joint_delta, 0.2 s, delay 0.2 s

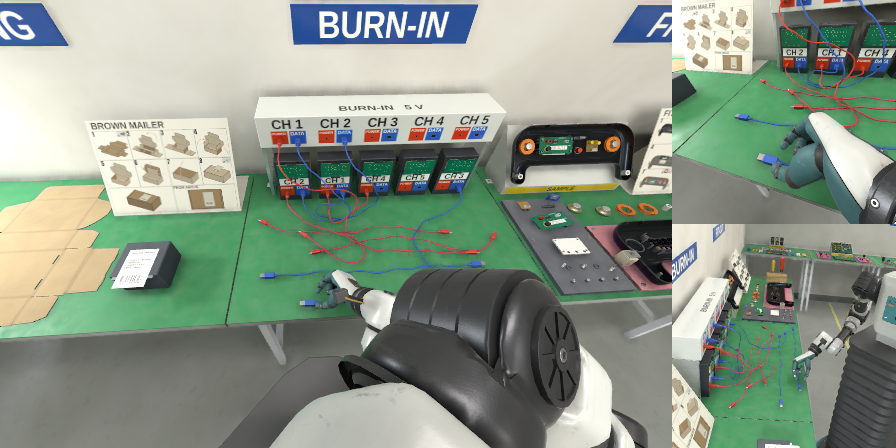R joints -46 18 127 -14 -29 87, 276 -269 41, 46 45 -77, 71 -71 0, 13, tips 15 27 124, 15 67 126, 7 44 74, -10 40 66, -22 39 60. Torso joints 370. Base. Head -49 49. Camera 51 -62 688, 42 -50 -76, -75 -66 2

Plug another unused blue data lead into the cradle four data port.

R501498498504501495500t500501500i500500500m500500500r500500499l500500499 B500500500
